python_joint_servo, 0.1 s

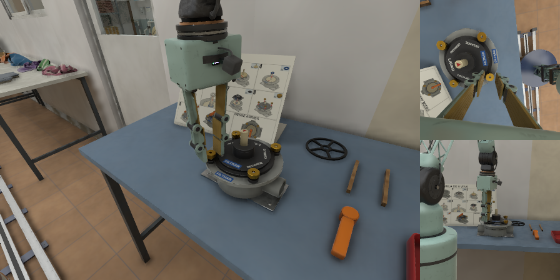R joints 22 33 127 0 21 87, 581 -227 124, 0 0 -100, -95 32 0, 35. Torso joints 157. Base. Camera 276 -490 406, 64 55 -54, 62 -78 -6
arm.servo_j([0.390, 0.572, 2.209, -0.004, 0.364, 1.512])
arm.gripper.move(0.035)
torso.move(0.157)
base.move(0.000, 0.000, 0.000)

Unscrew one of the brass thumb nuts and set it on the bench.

arm.servo_j([0.391, 0.572, 2.209, -0.002, 0.364, 1.744])
